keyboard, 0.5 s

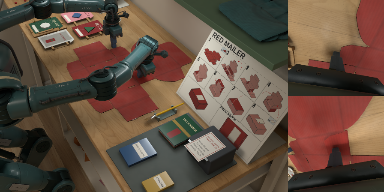R -14 945 1143, -17 94 29, 49 34 -81, 0. L -143 953 1376, 0 100 0, 51 0 -86, 0. Base. Camera 965, 0 68 73, 100 0 0

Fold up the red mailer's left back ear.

L> d4 r28 s6 k11 l6
